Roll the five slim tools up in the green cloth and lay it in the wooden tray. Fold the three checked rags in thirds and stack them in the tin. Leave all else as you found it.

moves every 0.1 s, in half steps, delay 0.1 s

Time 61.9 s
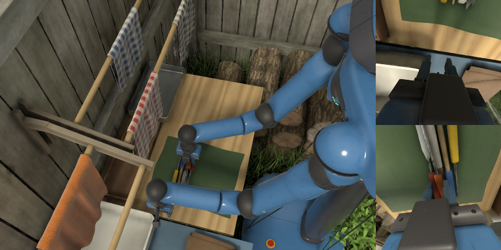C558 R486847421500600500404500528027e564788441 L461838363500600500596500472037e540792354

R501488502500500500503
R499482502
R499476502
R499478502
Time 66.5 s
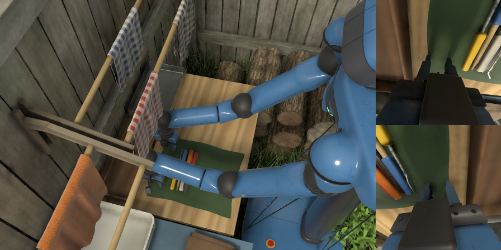C558 R463853443500600500404500528036e541781448 L450853399500600500596500473037e525791371

hold
hold
hold
R500502500 L502502499
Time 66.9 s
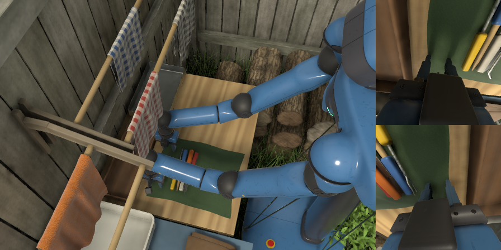C558 R463853443500600500404500528036e542781448 L450853399500600500596500473037e525791371

R500504500 L502504499
R500506500 L500506500
R500506500 L500506500
R502506499 L500508500500500500497
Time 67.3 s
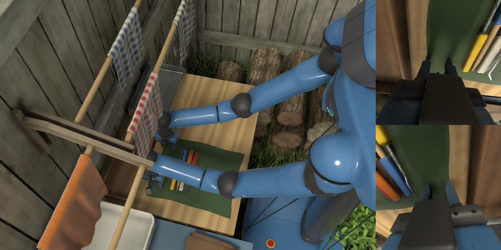C558 R463854443500600500404500528036e541781448 L450854399500600500596500473037e525791371

hold
hold
R500508500 L500506500500500500509
hold
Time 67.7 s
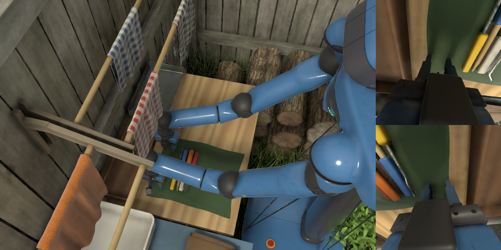C558 R463854443500600500404500528036e541780448 L450854399500600500596500473034e525792371

R502508499500500500495 L500508500499500498497
L502508499
R504508499499498498490 L504508499500500500490
R508508498 L506508498
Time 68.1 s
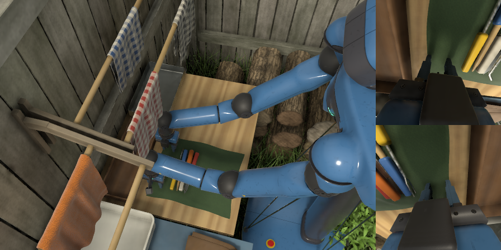C558 R463854443499600500404499528032e541781448 L450854399500600500596500473027e525792371

R508508498499500498494 L508508498499500498494
R510508497 L508508498
R510508497499500498495 L508508498499500498495
R508508500 L508508498
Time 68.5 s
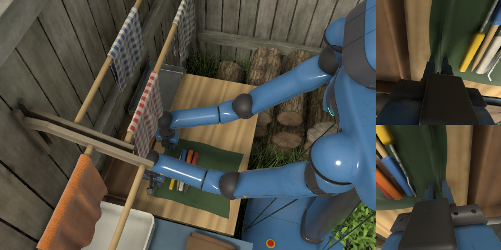C558 R464854442499600500404499527016e543783448 L451854399499600500596501473015e526793371

R508508500499500498494 L508508498499500498495
R510506499 L510508497
R510506497501500498497 L510508497499500498497
R508508498 L508510498
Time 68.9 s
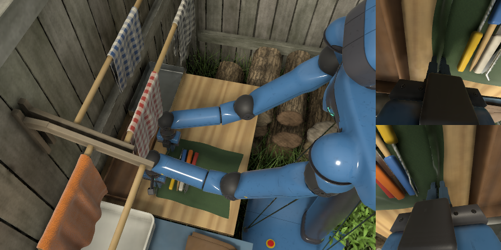C558 R465854442499600500404499527004e544784448 L452854399499600500596501473006e528794370

R508508498499500498495 L508508498499500498495
R508506500 L509508495
R508508500 L507508496
L506510498
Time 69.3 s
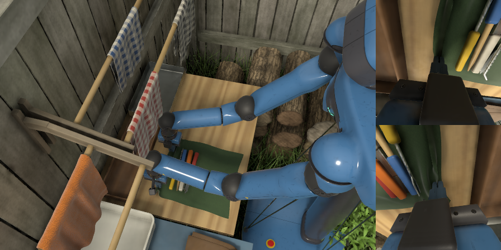C558 R466854441500600500404500527002e545786448 L454854398500600500596501473002e528795370

hold
hold
hold
hold
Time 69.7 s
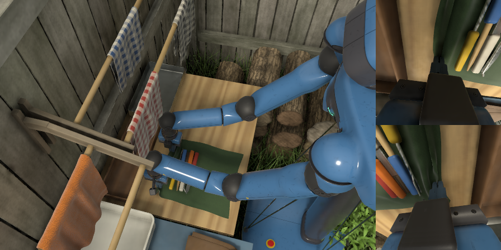C558 R466854441499600500404499527002e545786448 L454854398499600500596501473002e529795370

hold
hold
hold
R506504500500500500500 L506504498500500500500
R510500499501500502500 L509500495501500502500
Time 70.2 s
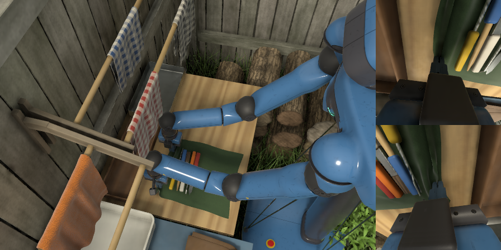C558 R466854441499600500404499527002e546787448 L454854398499600500596501473002e529795370

R514492498501500504500 L513490494501500504500
R515482496502502508500 L515482496502500506500
R517474495503502510500 L517474495503502510500
R519472494505500509500 L521472494503502512500
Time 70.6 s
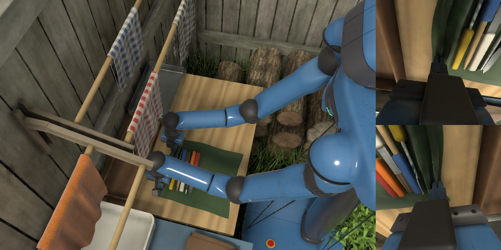C558 R469852441496600501404496528002e551791447 L456852398496600501596504473002e533799369

R521474494505500511500 L521474494503500512500
R521476494503500512500 L521476494503500510500
R521480494503500512500 L521478494503500512500
R521480494503500512500 L521480494504500513500
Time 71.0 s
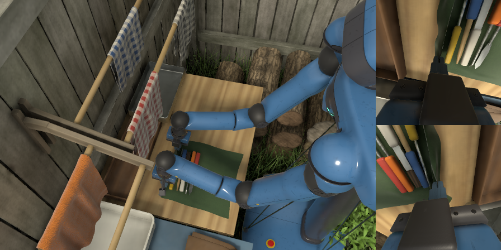C558 R473846440487599504405487528002e559798447 L461846396488599504595512472002e541804366

R525480493504500513500 L525482493504500513500
R527480492504500515500 L527480492504500515500
R529482492504500515500 L527482492504500515500
R529484492505500517500 L529484492504500515500
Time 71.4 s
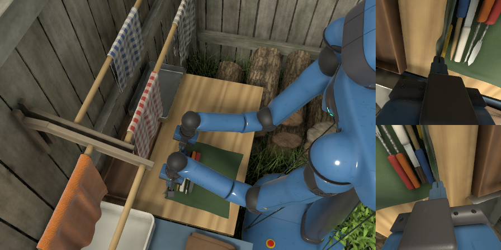C558 R479842438476597507407475527002e571806446 L466841394476597507593525473002e552810362

R527488492505500517500 L529488492504500515500
R525492493504500515500 L527492492505500517500
R527494492504500515500 L527494492505500517500
R529498492505500517500 L527498492505500517500
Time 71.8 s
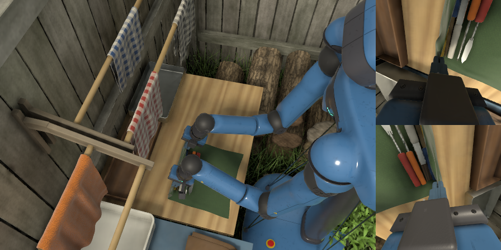C558 R485839436464593510411463526002e582810446 L473839393464593511589537474002e564814357

R529498492506500519500 L529498492505500517500
R529498492506500519500 L529498492506500519500
R527500492505500517500 L527498492505500517500
R523500493504500515500 L525500493504500515500
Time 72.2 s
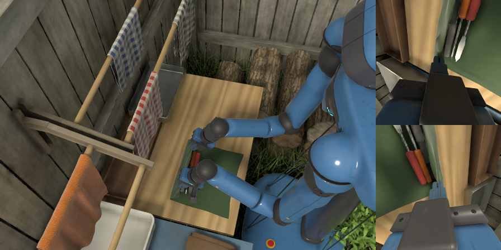C558 R491839435453587513416451525002e591813447 L478839391453587514584549476002e574816353

R517498495503500512500 L517500495503500512500
R512498497502500508500 L512498497502500508500
hold
hold
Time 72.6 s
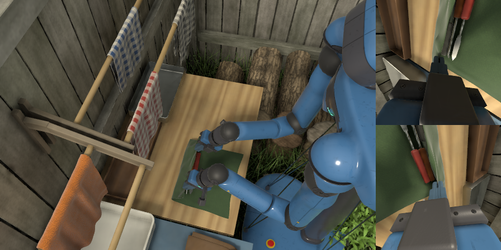C558 R495838433445582516421443523002e599815448 L482838390446583516579556477002e583816350

hold
hold
R502500499
hold
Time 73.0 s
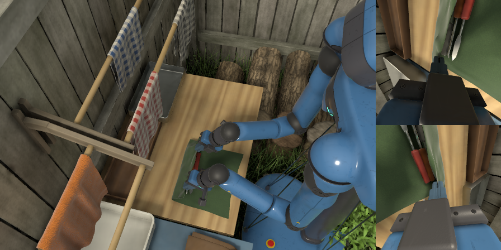C558 R495838433445582516421443523002e599815448 L482838390446583516579556477002e583816350

hold
R506502498503500503500 L506502498501500504500
R512504497504500505500 L512504497502500508500
R521506494503500510500 L522506496501500510500
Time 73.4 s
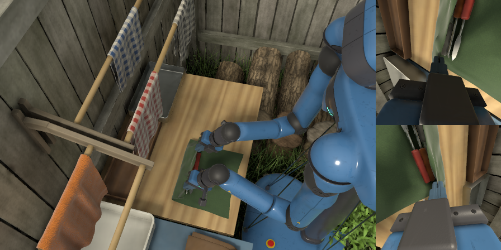C558 R495839433445582516421442523002e600815448 L483839390445582516579557477002e584816349

R527508492503500512500 L527508494501500512500
R527510492504500513500 L527510492504500515500
R525512493504498513500 L525512493504500515500
R523514493503498512500 L523516493503500512500
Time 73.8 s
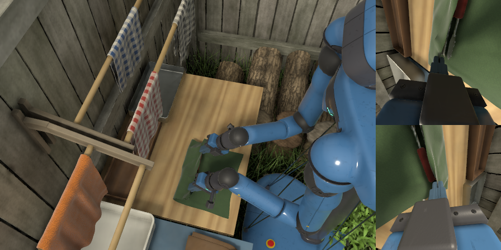C558 R501841432437576519427435521002e610816451 L488841388437575518572566479002e597815343

R521516494503500512500 L521518494503500512500
R519520494503500512500 L521520494503502512500
R519522494503500512500 L519520494503500510500
R515518496502500508500 L515518496502500508500
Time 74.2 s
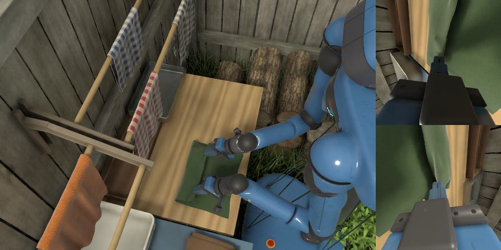C558 R505844430432570520432429519002e616816454 L493844387431570520567571480002e603814339

R510512497502500506500 L510512497502500506500
R506506498 L504506499
R502502499
hold
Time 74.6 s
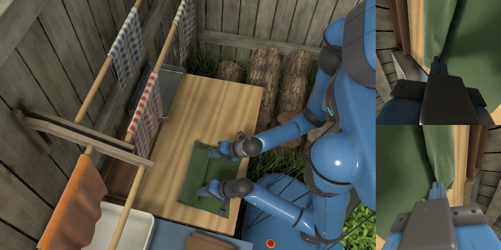C558 R508847430429567521436426518002e619816456 L495847386429567520564574481002e607812337

hold
hold
hold
hold
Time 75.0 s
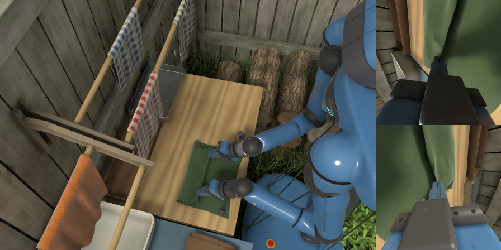C558 R508847430429567521436426518002e619816456 L495847386429567520564574481002e607812337

hold
hold
L502500499
hold
hold
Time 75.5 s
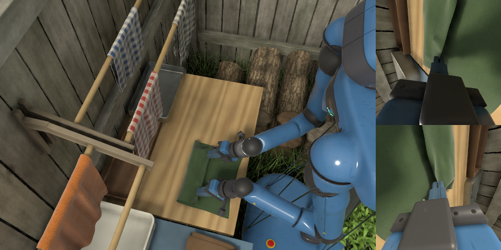C558 R507847430429567521436426518002e619816456 L495847386429567520564574481002e607812337

hold
hold
hold
hold
R500504500 L498504501
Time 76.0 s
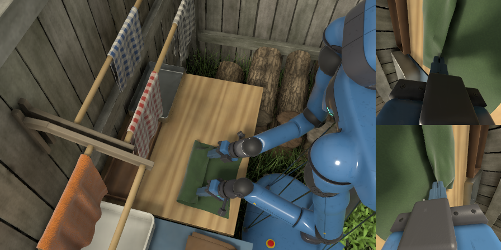C558 R507847430429567521436426518002e619816456 L495847386429567520564574481002e607812337

R498508501498500499500 L496508501
R496512501497500497500 L496512501501500498500
R494514502499500496500 L496514501501500496500
R496514501499500496500 L496514501499500496500
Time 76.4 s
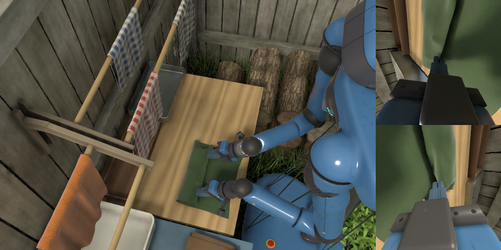C558 R507849430430568520435427519002e619816456 L494849387429568520565574481002e607812337

R498512501499500496510 L498510501499500498510
R498506501499500498506 L500504500499500498506
R500500500500500500512 L500500500500500500512
R500496500 L498496501500500500500
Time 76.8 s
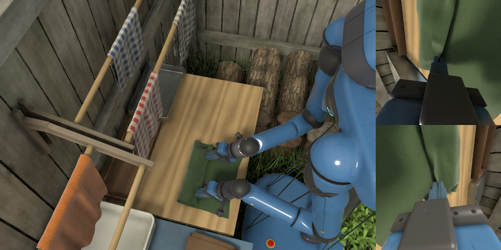C558 R506851430431570520433428519009e617816455 L494851387431569520567572481005e605813338

R498494501500500500514 L498496501500500500510
R496492501 L496494501
R496492501 L498494499
L498496499
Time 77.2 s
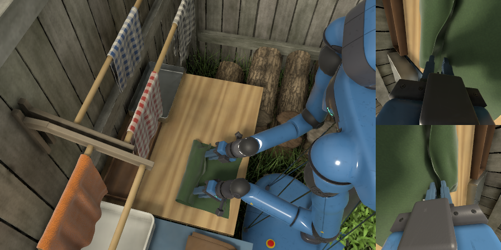C558 R506850430431570520433428519021e617816455 L493850387431569520566572481022e605813338

L500496500500500500503
R506496498 L506494498499500498500
R513492496499500498505 L513492496
R523490493 L521490494499500498500
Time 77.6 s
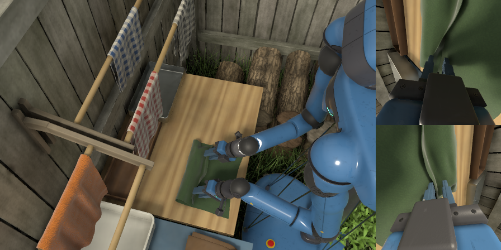C558 R506849430431570520433428519022e617816455 L494849387431570520567572481025e605813338

R527488492499500496508 L527488492499500496505
R523488493 L523488493499500496500
R515490496499500498500 L517492495
R508496498499500498500 L508494498
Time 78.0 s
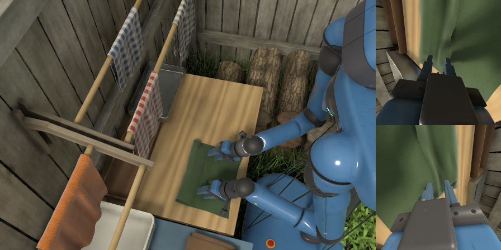C558 R511847428433571519431430520030e620816457 L499847385433571520569570480030e609812336

hold
L501500502
hold
L500500500
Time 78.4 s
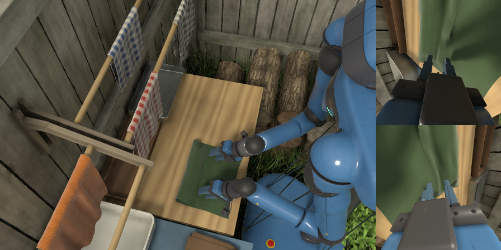C558 R512847428433572519431431520030e620816457 L500847385433571520569570480030e609812335

R500498500
R500488500e500490500 L500490500e498490501
R500472500e500472500 L500472500e498474501
R500460500e500460500 L500458500e498460501
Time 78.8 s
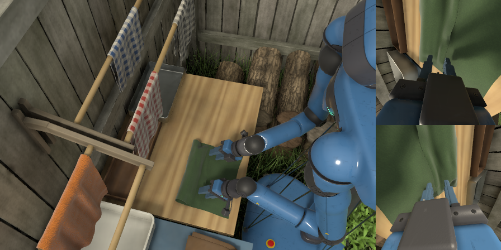C558 R512845428433572519431431520030e620815457 L500845385433571520569570480030e609811335

R500454500e500458500 L500454500e498458501
R500456500e500458500 L500456500e498460501
R500468500e500460500 L500466500e500460500
R500484500e500476500 L500484500e500476500
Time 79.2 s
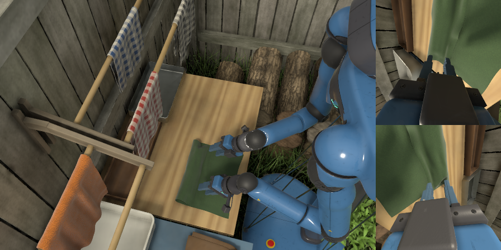C558 R512835428433572519431431520030e620807456 L500835385433571520569570480030e609802336

hold
hold
hold
hold
R498500501499500498507 L498498501499500496507
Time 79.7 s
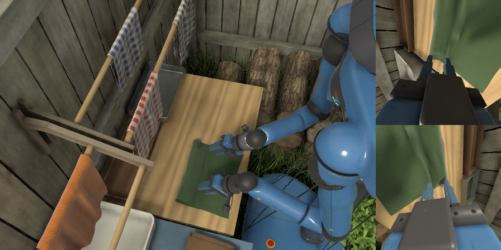C558 R512834428433572519431431520030e620804457 L500834385433571520569570480030e609799335

R494502500498500494514 L495500504498500492514
R489504499497502488500 L490504507497500488500
R485504498495500483521 L488506510496500485517
R480506497494500479500 L485508513494500479500
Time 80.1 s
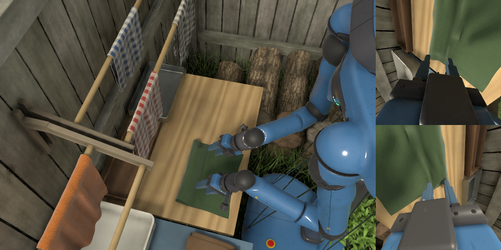C558 R510835428438576518427435522037e615804454 L498835386438576518573565479050e603801339

R477508498493500477514 L481508514493500475507
R474510497493500475500 L479508514492500473500
R474510497492500471507 L480510516492500471507
R474510497491500469500 L478510517492500471500
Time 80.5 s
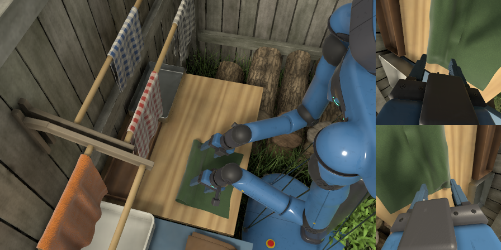C558 R506836428450586514418448524058e607804450 L495836389451586514583551476058e593803344

R472510498491500469507 L478510517491500469507
R474510497492500471500 L480510516491500469500
R476510497492500473507 L482508516492500471507
R478508496493500475500 L483510513493500475500
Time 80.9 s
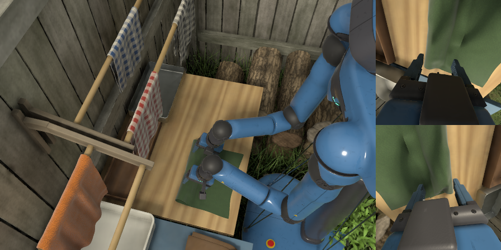C558 R500839427471595508408470527072e591801446 L490839392472596508592530474072e576803353

R482508497493500477507 L485510513494500479507
R487510498494500481500 L490510509494500481500
R489510499496500487500 L493510506496500485500
R494514500497500490500 L495514504497500488500
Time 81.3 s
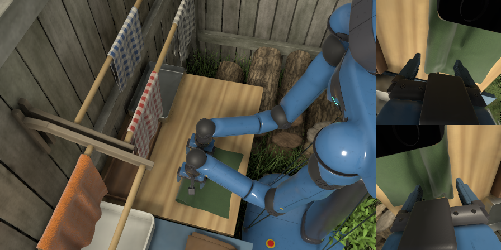C558 R496841426489599503405488528086e579797444 L487841395489599503595512473086e563801359

R498520499498500492500 L499518502498500492500
R498526499498500492500 L499524502498500494500
R498530499498500492500 L499530502498500494500
R498532501498500494500 L498532501498500494500
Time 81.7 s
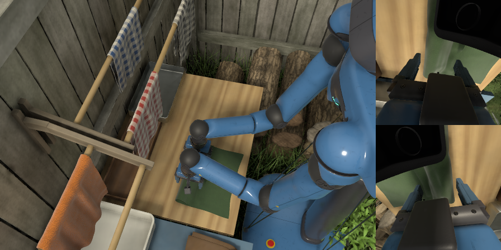C558 R495847426497600501404496528086e574794444 L486846396496600501596504472086e559800361

R496528501497500497500 L498530501498500494500
R498522501499500496500 L499522502
R500514500499500498500 L499514502499500498500
R501506498 L500506500
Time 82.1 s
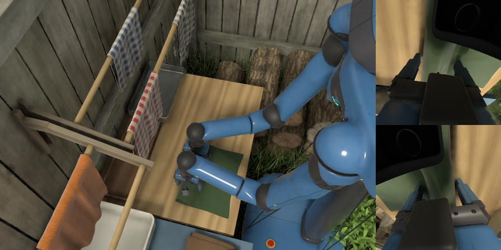C558 R494852426500600500404500528086e572793444 L485852396500600500596500472086e557799362

hold
R500500500 L502500499
hold
hold
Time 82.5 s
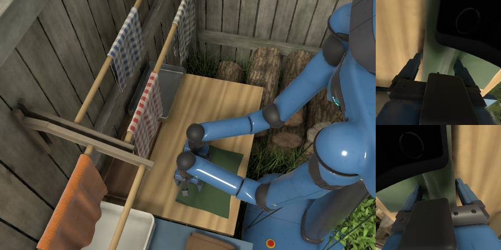C558 R494853426500600500404500528086e572793444 L485853396500600500596500472086e557799362

hold
R500500500 L500500500
R500502500500500500496 L500502500500500500496
hold
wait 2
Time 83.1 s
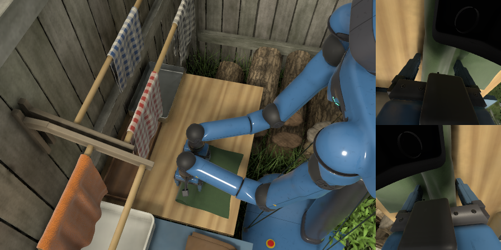C558 R494853426500600500404500528086e572793444 L485853396500600500596500472086e557799362

hold
R502500499500500500496 L500500500500500500496
L500500500500500500496
R500500500500500500496 L500500500500500500496
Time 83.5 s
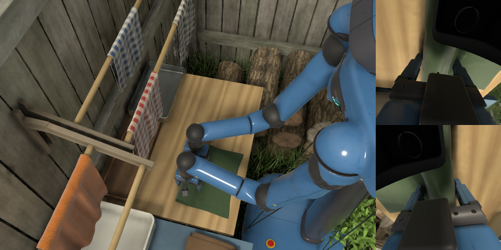C558 R494853426500600500404500528078e572793444 L485853396500600500596500472078e557799362

L502498499500500500496
R500498500500500500497 L502498499500500500496
L500500500
hold
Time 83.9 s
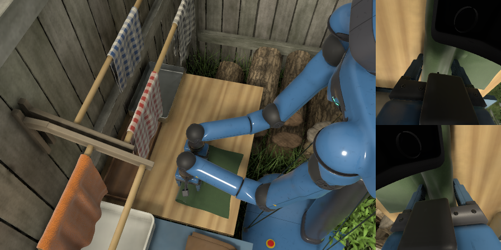C558 R494853426500600500404500528071e572793444 L485853396500600500596500472072e557799362

hold
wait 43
R500500500500500500496 L500500500500500500496
hold
hold
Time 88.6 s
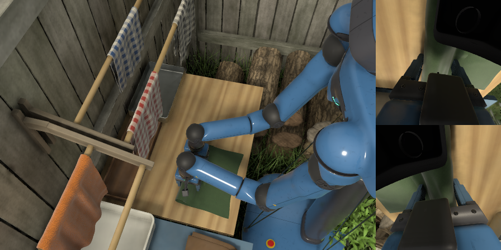C558 R494853426500600500404500528071e572793444 L485854396500600500596500472072e557799362

hold
R500500500500500500496 L502498499
L502498499500500500496
hold
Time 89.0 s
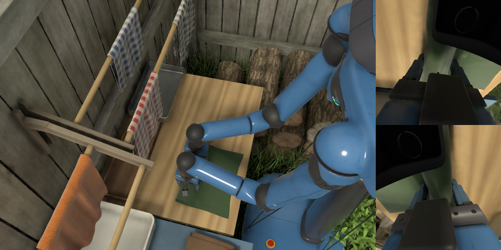C558 R494853426500600500404500528063e572793444 L485853396500600500596500472064e557799362

L500500500
hold
hold
hold
